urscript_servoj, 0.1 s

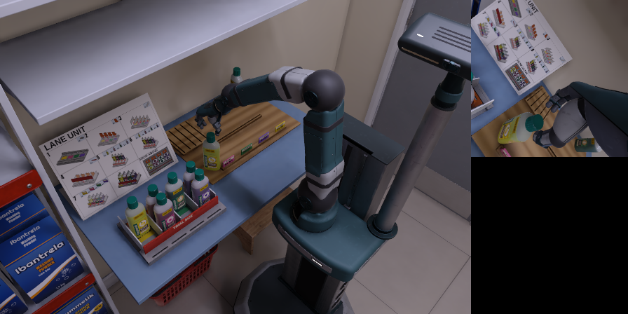R joints 89 2 125 15 -12, 77 -468 1074, -12 -2 -99, 18 -98 0, 52, tips 15 14 124, 21 80 125, 4 81 125. Torso joints 647. Base. Camera 720 354 2022, -47 -50 -72, -73 68 1
servoj([1.5519, 0.0376, 2.1833, 0.2684, -0.2097])
rq_move(117)
set_thumb([0.015, 0.014, 0.124])
set_index([0.021, 0.080, 0.125])
set_middle([0.004, 0.081, 0.125])
set_torso([0.647])
set_base([0.000, 0.000, 0.0000])

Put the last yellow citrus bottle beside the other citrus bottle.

servoj([1.5525, 0.0645, 2.2005, 0.2247, -0.2098])
rq_move(141)
set_thumb([0.015, 0.019, 0.124])
set_index([0.021, 0.075, 0.125])
set_middle([0.004, 0.076, 0.125])
set_base([0.000, 0.000, -0.0001])
